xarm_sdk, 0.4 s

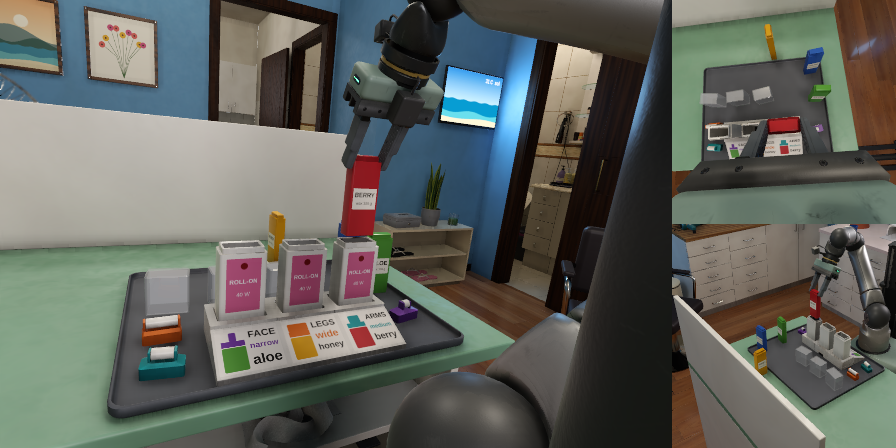R 328 -136 258, 49 -10 -87, -22 -98 -1, 45. Base. Camera -59 220 277, 76 -61 -22, -61 -79 9
arm.set_servo_cartesian([327.6, -136.4, 257.9, -179.3, -30.1, -12.8])
arm.set_gripper_position(350)
base.move(0.0, 0.0, 0.0)

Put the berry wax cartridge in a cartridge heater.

arm.set_servo_cartesian([327.4, -136.7, 244.9, -179.2, -30.1, -12.7])
arm.set_gripper_position(288)
base.move(-0.1, -0.1, 0.0)
